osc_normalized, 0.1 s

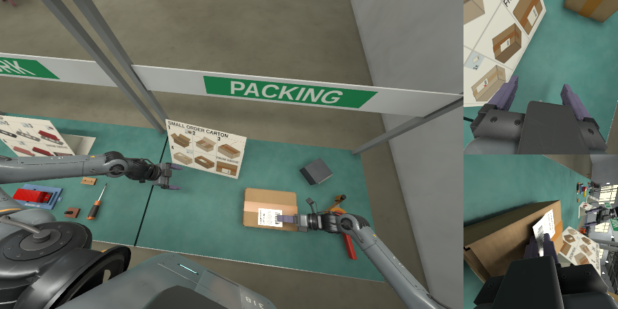R 283 -204 926, -24 80 -54, -16 52 84, 14. L 268 331 964, 21 -45 -87, -91 -42 0, 88. Base. Head 22 69. Camera 212 21 1728, 33 14 -93, 38 -93 0

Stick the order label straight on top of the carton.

[0.000, 0.000, 0.000, 0.000, 0.000, 0.000, 0.70, 0.000, 0.000, 0.000, 0.000, 0.000, 0.000, -0.88, 0.000, 0.000, 0.000, 0.000, 0.000]
